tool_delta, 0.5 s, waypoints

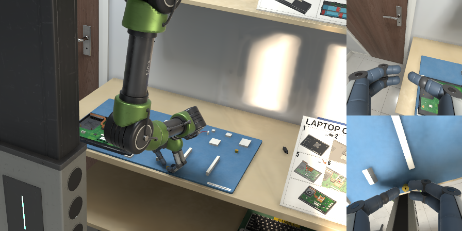R 50 987 1455, -4 100 3, 79 5 -62, 16, tips 0 -17 129, 12 16 130, -12 16 131. L -410 702 1784, 16 68 71, 97 2 -24, 12, tips 0 15 129, 12 -14 130, -12 -14 131. Base. Camera 1854, 3 47 88, 100 -7 0

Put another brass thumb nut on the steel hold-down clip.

R501500509500500500496t500504500i500496500m500496500 L500500500t500499500i500500500m500501500 B500500500
